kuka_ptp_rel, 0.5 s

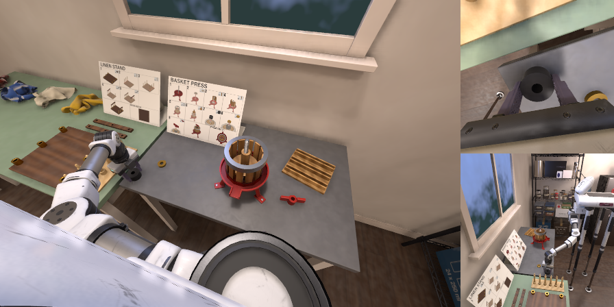R joints -95 83 102 59 90 76 130, 504 589 21, 0 0 -100, 100 -9 0, 54. Torso joints 686. Base. Camera 242 25 693, 60 21 -77, 33 -94 0

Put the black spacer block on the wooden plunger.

PTP_REL {A1 -4.09, A2 4.79, A3 -1.20, A4 13.83, A5 -1.02, A6 2.97, A7 -9.01}
GRIP(38.6)
